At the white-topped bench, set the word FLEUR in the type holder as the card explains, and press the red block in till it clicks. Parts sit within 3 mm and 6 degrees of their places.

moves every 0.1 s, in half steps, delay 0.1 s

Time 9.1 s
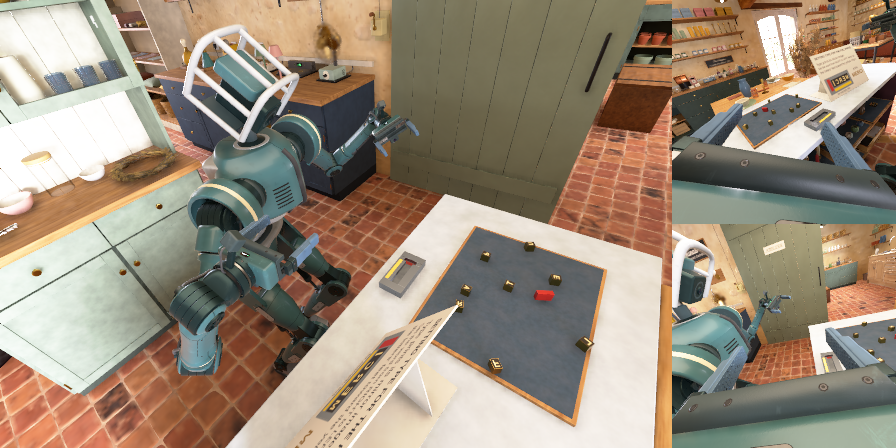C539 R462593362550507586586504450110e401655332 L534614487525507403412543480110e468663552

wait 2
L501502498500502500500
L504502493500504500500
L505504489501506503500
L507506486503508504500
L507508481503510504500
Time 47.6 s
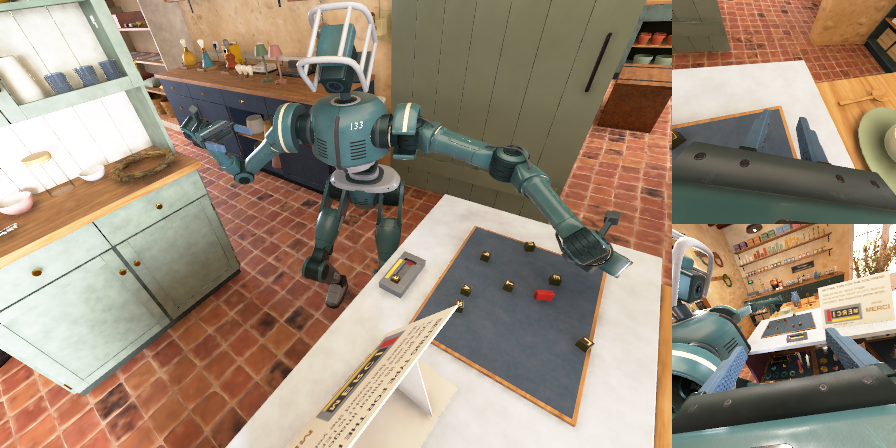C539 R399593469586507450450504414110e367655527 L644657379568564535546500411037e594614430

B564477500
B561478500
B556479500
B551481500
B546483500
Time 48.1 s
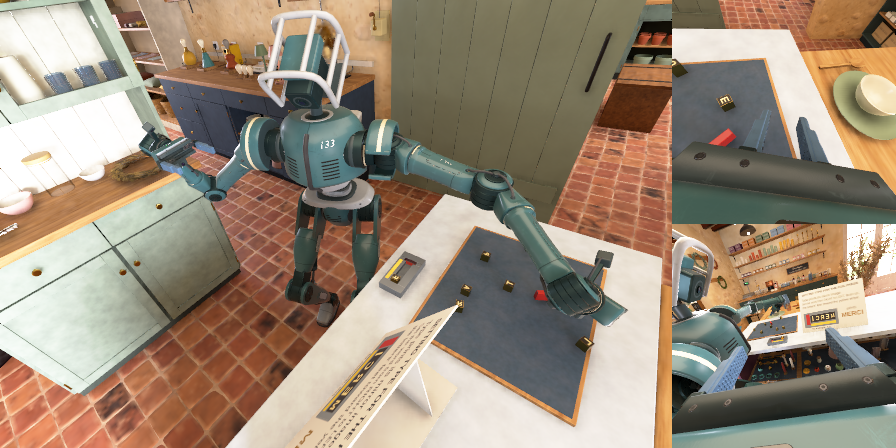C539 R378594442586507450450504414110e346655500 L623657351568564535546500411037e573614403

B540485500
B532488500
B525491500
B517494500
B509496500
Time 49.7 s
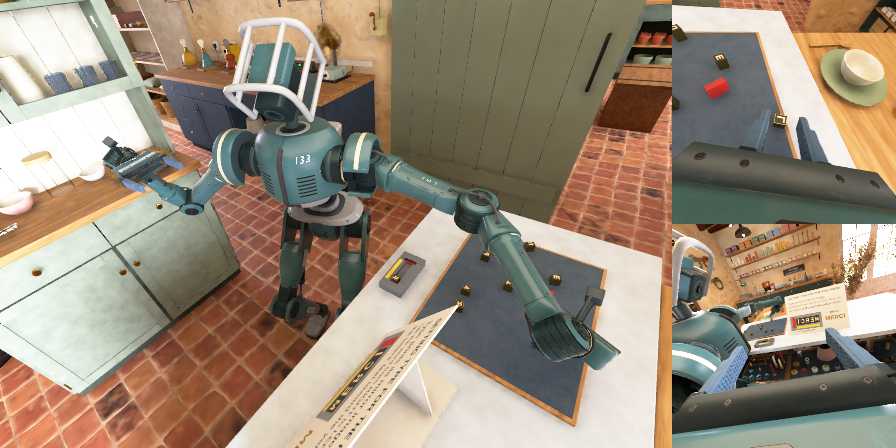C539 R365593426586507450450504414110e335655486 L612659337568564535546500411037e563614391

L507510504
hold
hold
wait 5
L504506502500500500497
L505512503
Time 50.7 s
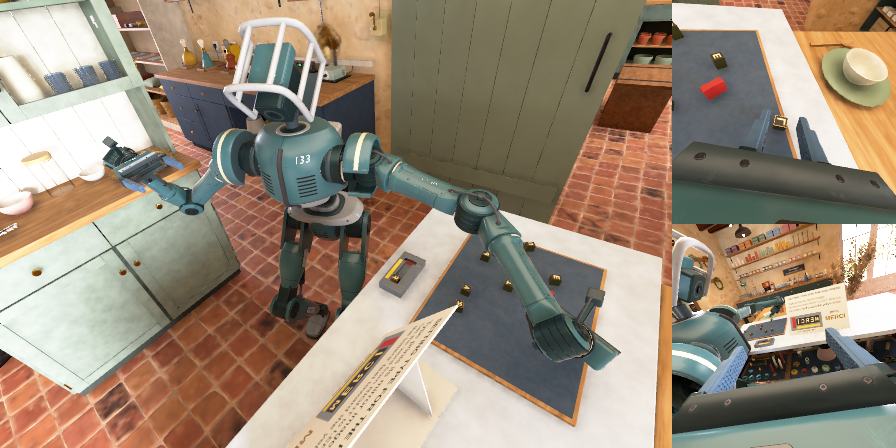C539 R365593426586507450450504414110e335655486 L613661337568564535546500411037e563615391

L511522505
L513528506502500501500
L511532505
L507530504
L505522503
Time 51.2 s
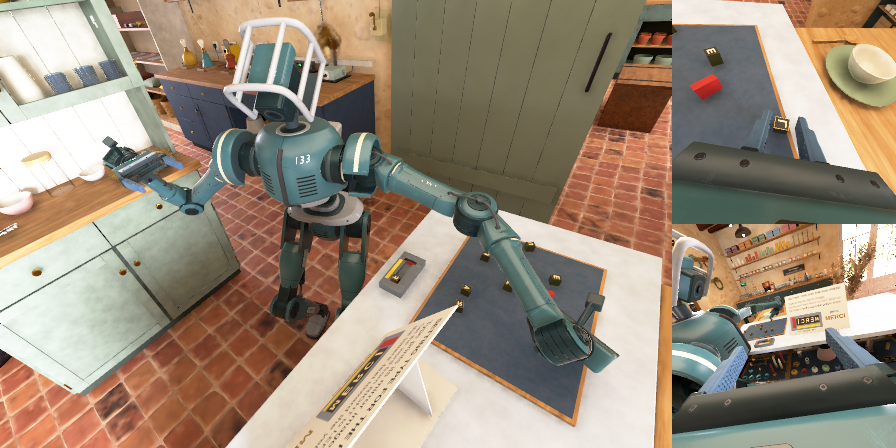C539 R365593426586507450450504414110e335655486 L615667338568564536547500412034e562617390

L502512501
L500506500
hold
hold
hold
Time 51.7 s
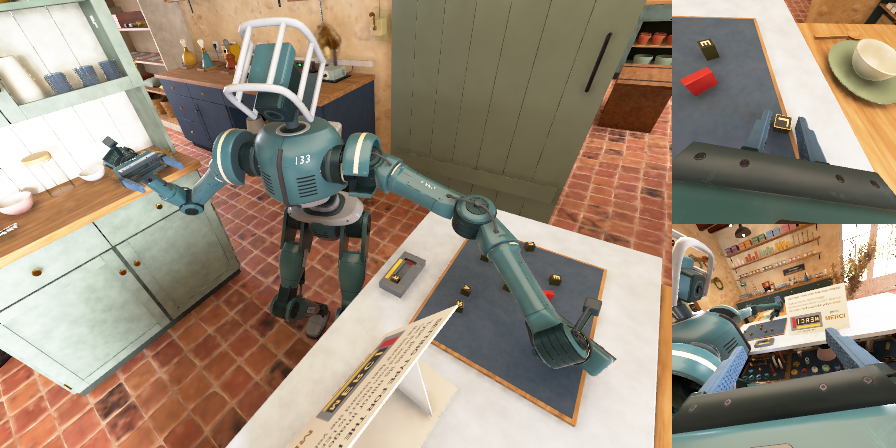C539 R365593426586507450450504414110e335655486 L616670339568564536547500412034e562618390

L500500500500500500478
hold
hold
hold
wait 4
L500492500
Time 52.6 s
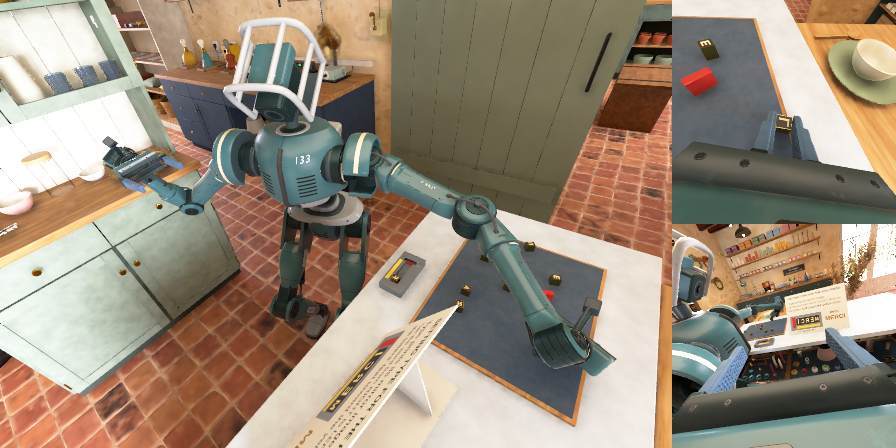C539 R365593426586507450450504414110e335655486 L616670339568564536547500412021e562618390

L500482500
L502466501
L500456500
L500456500
L500464500
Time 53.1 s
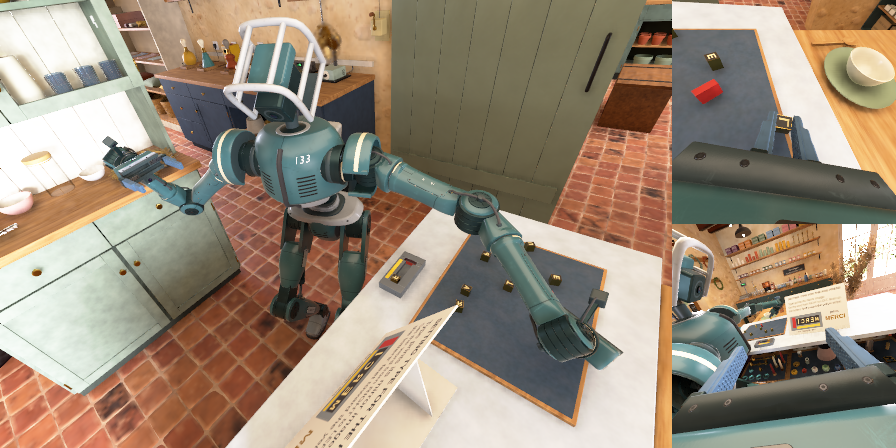C539 R365593426586507450450504414110e335655486 L616661339568564536546500411021e564615392

L500480500
hold
hold
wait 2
B497501500
B490504500
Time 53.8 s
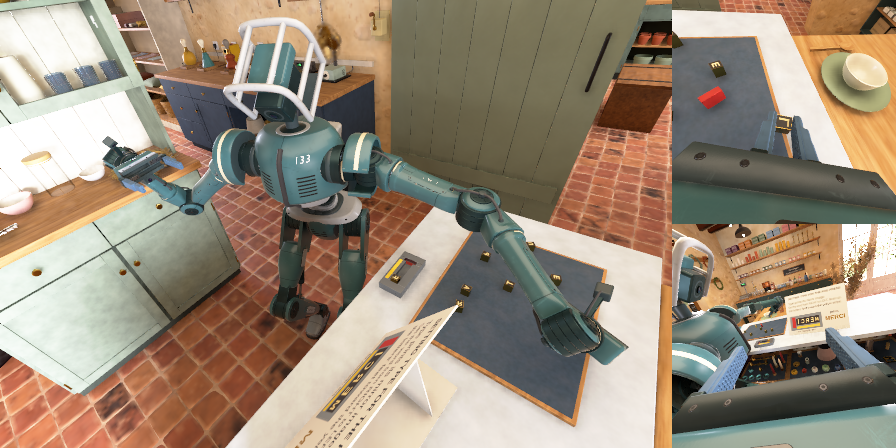C539 R365594426586507450450504414110e335655486 L616659339568564536546500411021e564614392

B481507500
B470511500
B461514500
B453517500
B446520500
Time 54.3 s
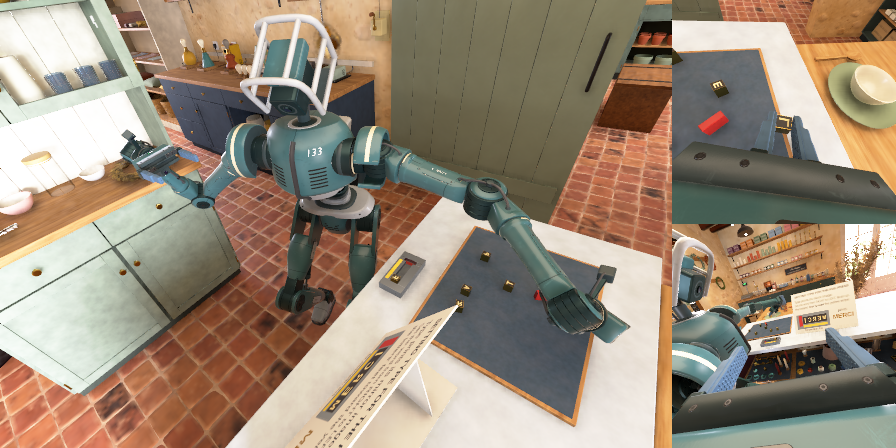C539 R376594440586507450450504414110e346655501 L627659353568564536547500411021e575614406

B441522500
B438523500
B437523500
B437523500
B439522500
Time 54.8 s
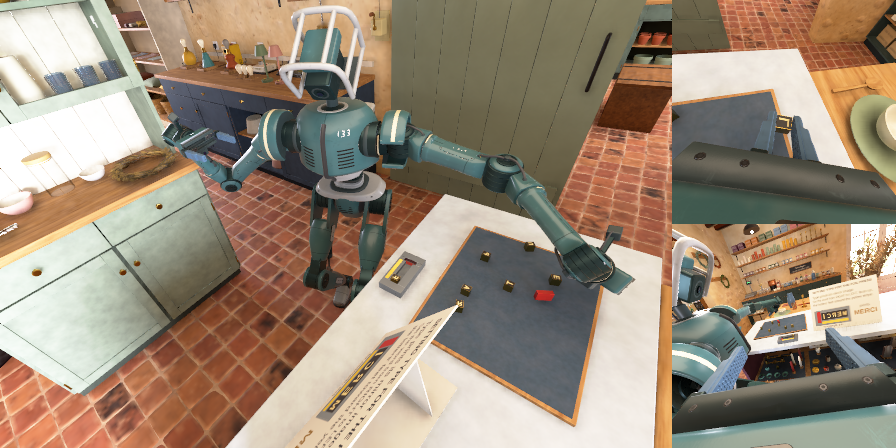C539 R398593468586507450450504414110e368655528 L649659381568564536547500411021e597614434

B442521500
B448519500
B455517500
B462514500
B471511500
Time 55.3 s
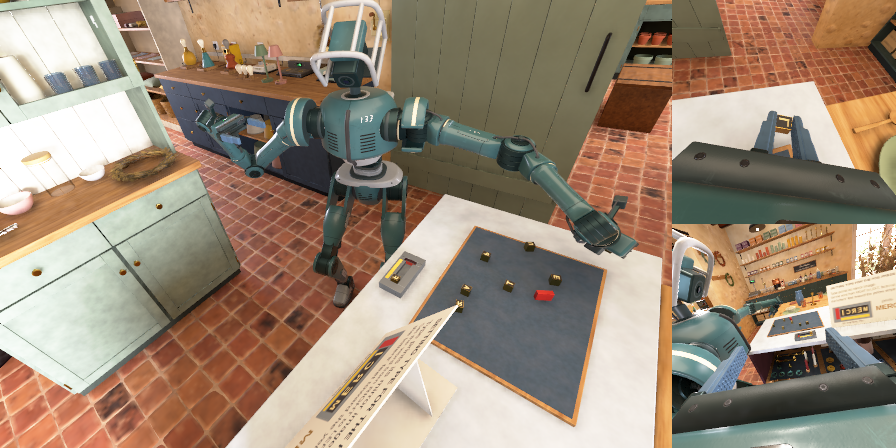C539 R414593489586507450450504414110e383655548 L665659402568564536546500411021e612614453

B481507500
B492503500
hold
hold
hold
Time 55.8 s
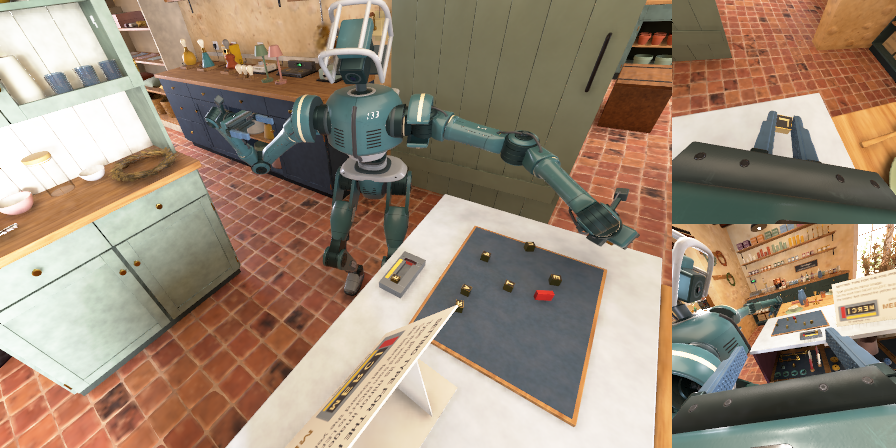C539 R418594494586507450450504414110e388655555 L669659407568564536546500411021e617614461

hold
hold
hold
L493500496500504500500
L487500491500512500500
L475500483500520500500
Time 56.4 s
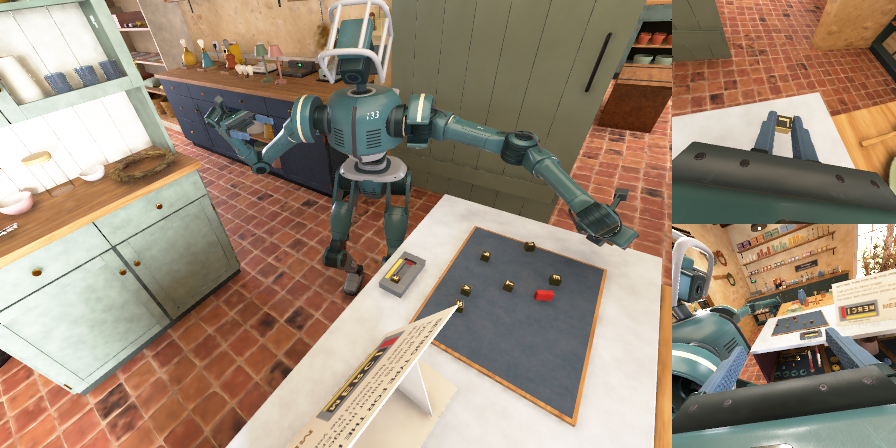C539 R419593495586507450450504414110e388655555 L668659407569564534544500410021e618614462

L462500477500530500500
L447500467500540500500
L436498463500548500500
L425498458502554501500
L419500457501556503500
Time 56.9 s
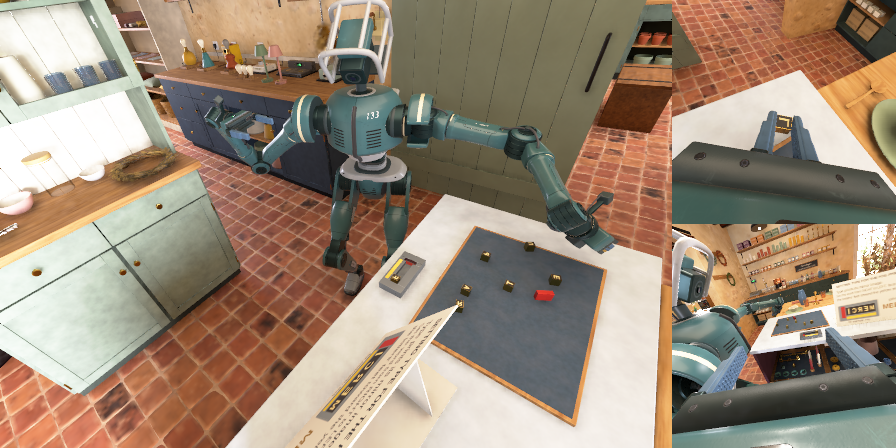C539 R419593495586507450450504414110e388655555 L656659399577564508511500401021e623612468

L414502457501556503500
L409500459500556500500
L402500460500558500500
L397500464500558500500
L394500470499556502500
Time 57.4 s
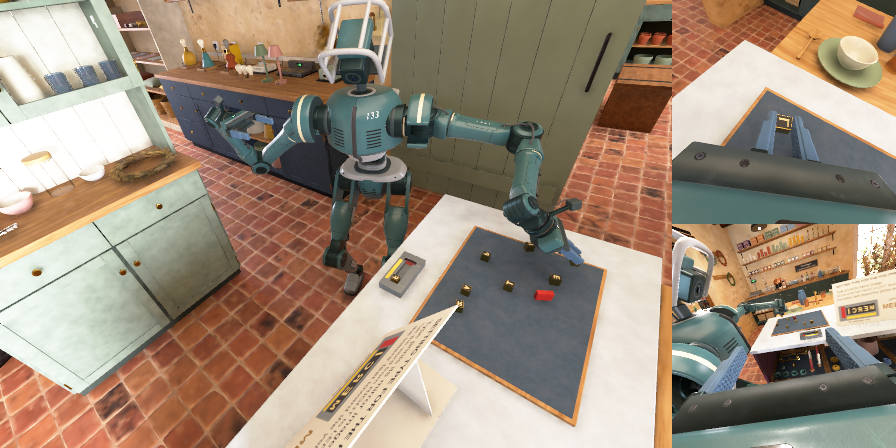C539 R419593495586507450450504414110e388655555 L631659388570564469459501409021e625612472

L389500471499556502500
L386500474500558500500
L381500479502558501500
L379498487502556501500
L377498490500556500500
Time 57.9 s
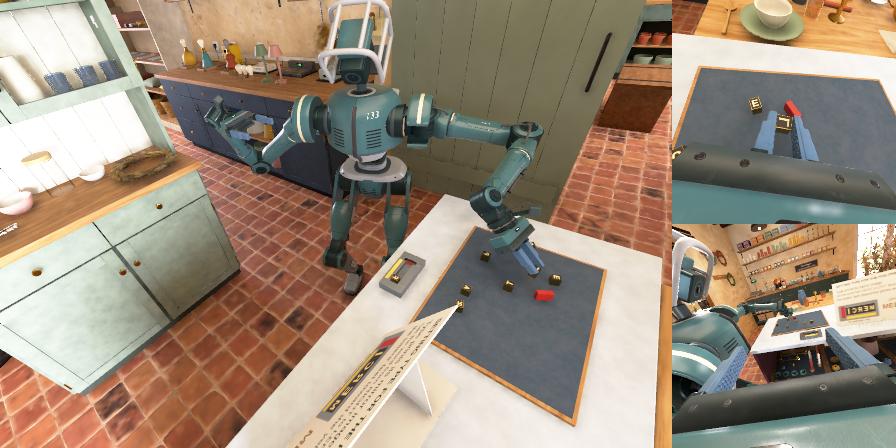C539 R419593495586507450450504414110e388655555 L601659381544564438418501442021e625612471

L377500496499558502500e496496491
L376500503499558502500
L377498510499556502500
L376500516502556501500
L378500524502556501500
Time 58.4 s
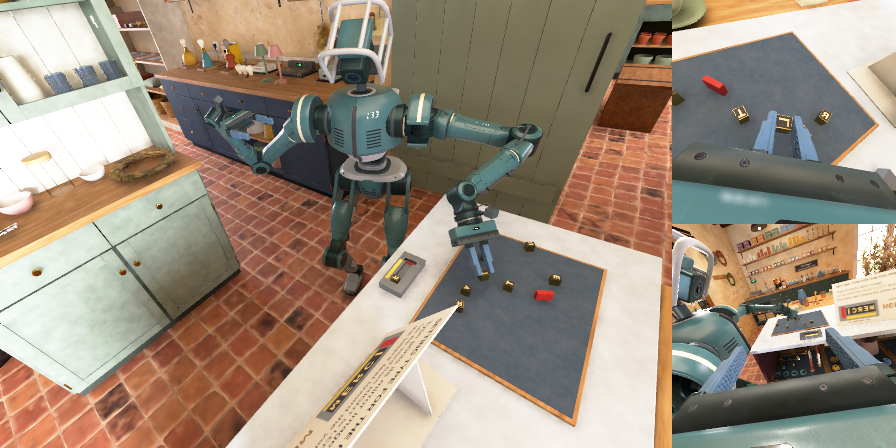C539 R419593495586507450450504414110e389655555 L567658381507564424400500491021e623613467

L380500530500556500500
L383500538499556502500
L387500542499554502500e488500483
L400502544500548500500e484496479
L414506538500542500500
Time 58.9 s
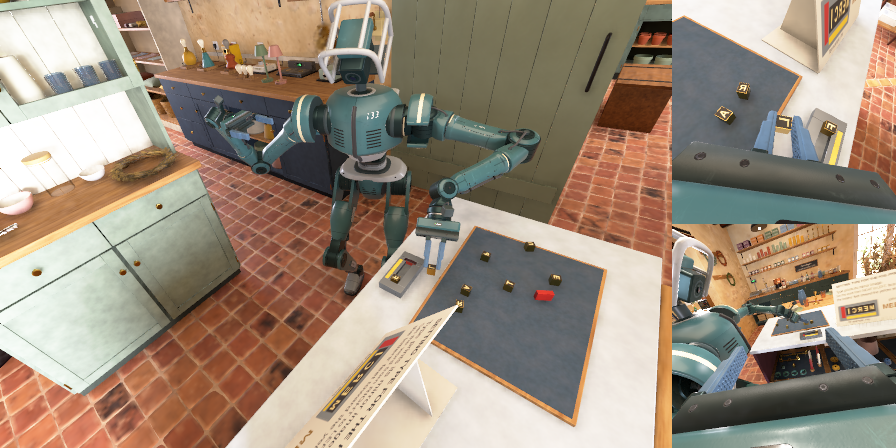C539 R419593495586507450450504414110e389655555 L536658390469564430409500541021e619614462

L433514527502532501500
L452522516502522501500
L470522507500512500500
L487518500500506500500
L496508498
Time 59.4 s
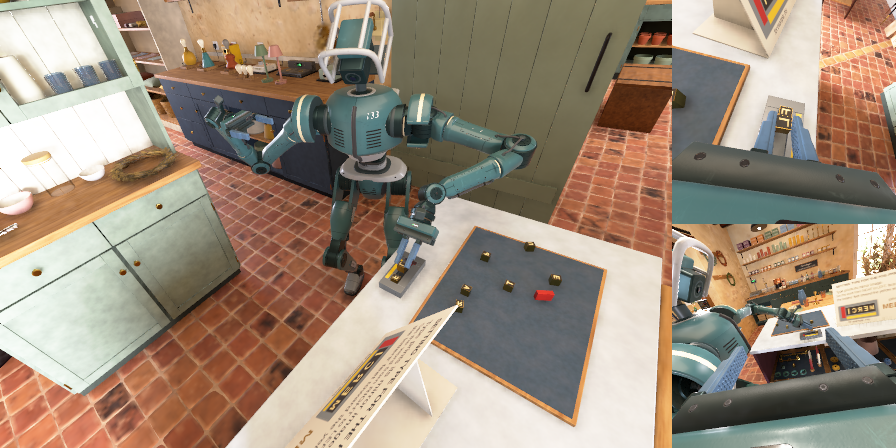C539 R419593495586507450450504414110e389655555 L522663395454564439420500560021e615616458

hold
hold
L500500500
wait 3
L500502500
L497506496
L496508496499500502500
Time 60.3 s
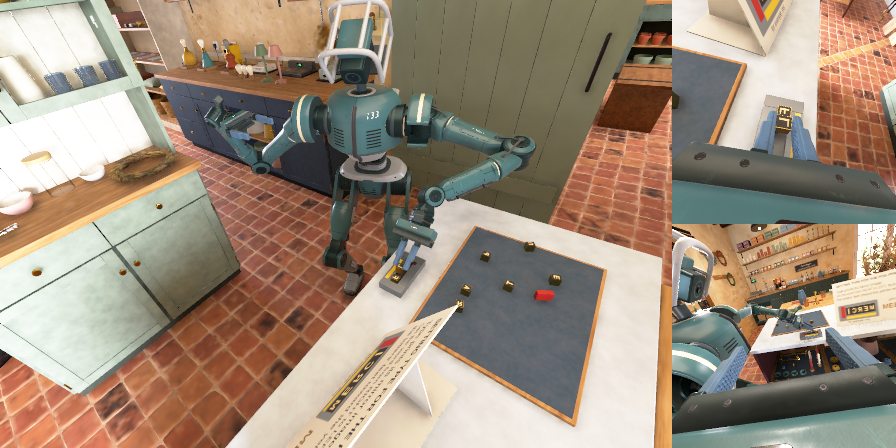C539 R419593495586507450450504414110e389655555 L522664395454565439420500561021e615617458

L496508496
L495508497
L496508498
L498510499
L499510497
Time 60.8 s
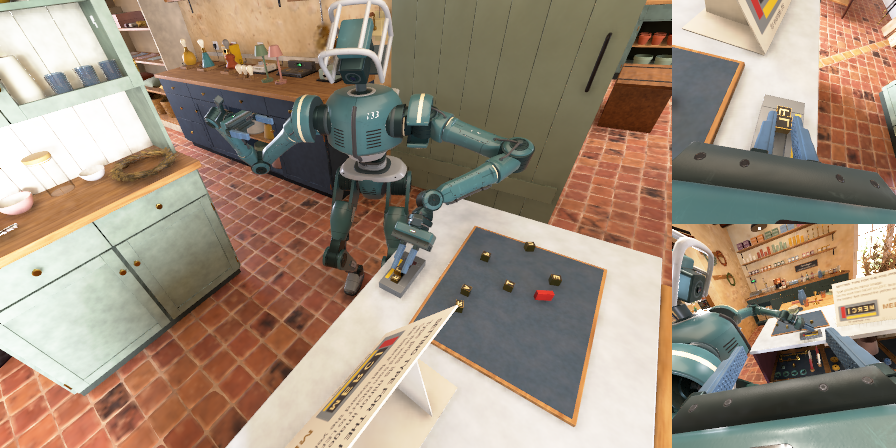C539 R419593495586507450450504414110e389655555 L521666394453564439420500561021e614618457

L497510496500502500500
L497508496
L498508499
L498506499
L498504499
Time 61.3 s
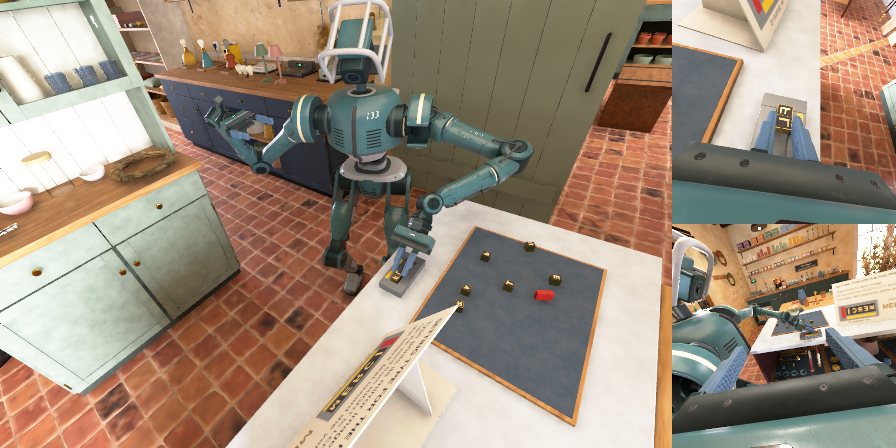C539 R419593495586507450450504414110e389655555 L520669393453564439421500561021e613619457

hold
hold
L500500500500500500512
hold
hold
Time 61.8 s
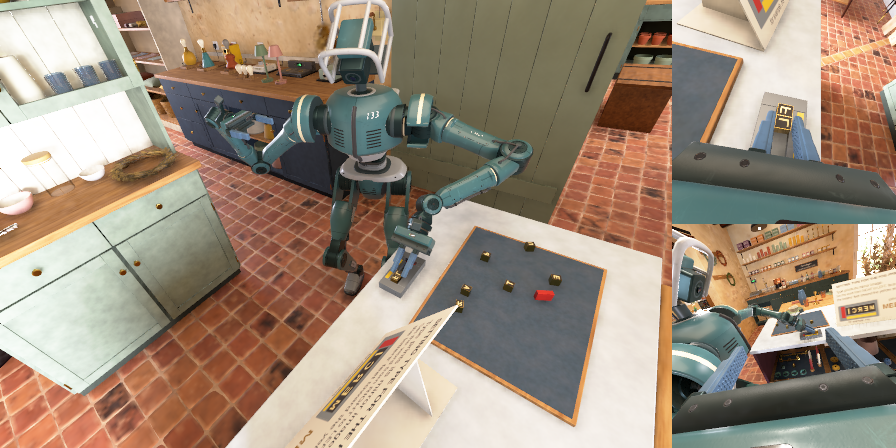C539 R419593495586507450450504414110e389655555 L520669393453564439421500561032e613619457

hold
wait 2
L500492500
L501480498500498500504
L512462495500496500500
L527452491500490500500
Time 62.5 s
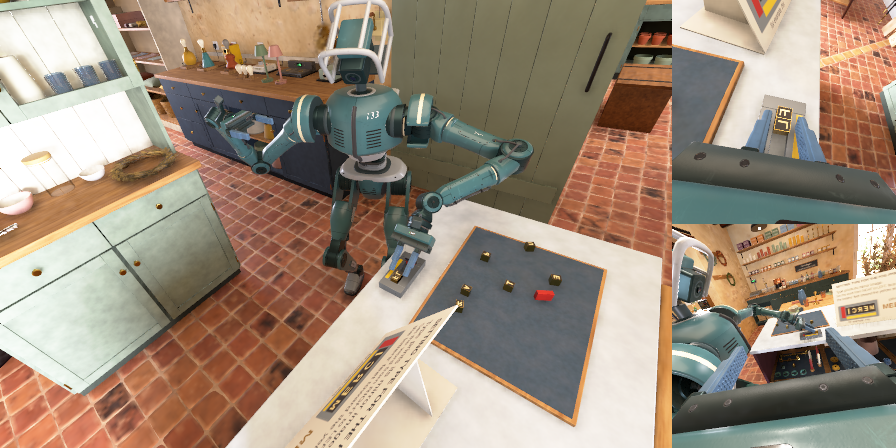C539 R419593495586507450450504414110e389655555 L521665393454564439420500560037e614618457

L556458481500476500500
L587470470498464499500e527478527
L606482466500458500500
L615488466500454500500
L618496470501452498500
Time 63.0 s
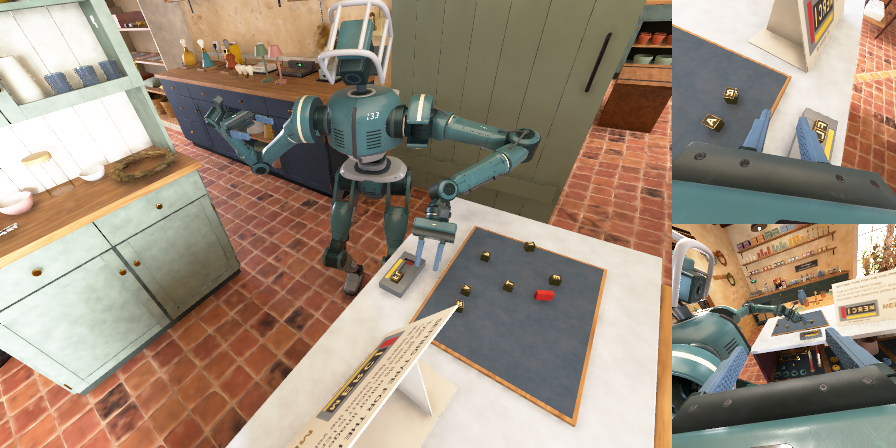C539 R419593495586507450450504414110e388655555 L544657386475564427405500532037e621613465

L619496472501452498500
L620494479500452500500
L621496487500452500500
L622496494498454499500
L621496500498454499500
